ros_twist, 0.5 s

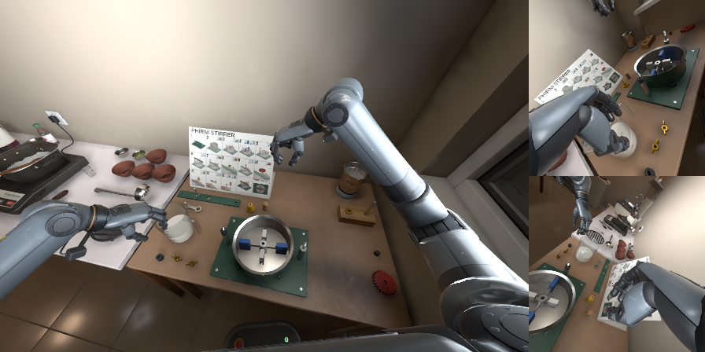R 528 -99 353, 0 0 -100, 43 90 0, 19, tips 17 29 124, 25 65 125, 6 65 125, -13 40 67. L 409 317 194, 0 -9 -100, -66 75 -6, 40, tips 16 -19 124, 26 -75 125, 6 -75 125, -13 -40 66. Base. Head -4 46. Camera 130 -5 702, 69 -5 -72, -7 -100 0

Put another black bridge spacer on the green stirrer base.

right_twist: {linear: {x: 0.000, y: 0.000, z: 0.000}, angular: {x: 0.00, y: 0.00, z: 0.00}}
right_gripper: {position: 0.019}
right_thumb: {thumb_x: 0.000, thumb_y: 0.000, thumb_z: 0.000}
right_index: {index_x: 0.000, index_y: 0.000, index_z: 0.000}
right_middle: {middle_x: 0.000, middle_y: 0.000, middle_z: 0.000}
right_ring: {ring_x: 0.000, ring_y: 0.000, ring_z: 0.000}
left_twist: {linear: {x: -0.026, y: 0.136, z: 0.024}, angular: {x: 0.06, y: -0.09, z: 0.11}}
left_gripper: {position: 0.040}
left_thumb: {thumb_x: 0.000, thumb_y: 0.000, thumb_z: 0.000}
left_index: {index_x: 0.000, index_y: 0.000, index_z: 0.000}
left_middle: {middle_x: 0.000, middle_y: 0.000, middle_z: 0.000}
left_ring: {ring_x: 0.000, ring_y: 0.000, ring_z: 0.000}
cmd_vel: {linear: {x: 0.000, y: 0.000}, angular: {z: 0.000}}
head: {pan: 0.00, tilt: 0.00}
